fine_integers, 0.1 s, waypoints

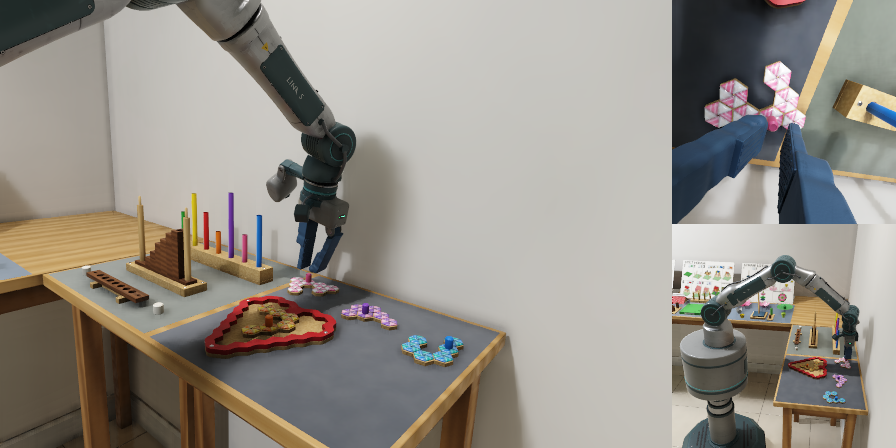R 692 -131 47, 11 20 -97, 20 95 22, 18. Camera -40 -505 307, 90 39 -21, 40 -91 5
69235,-13099,4650,3287,30154,3230,1756

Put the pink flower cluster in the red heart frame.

69203,-13177,4655,3400,30076,3212,1756
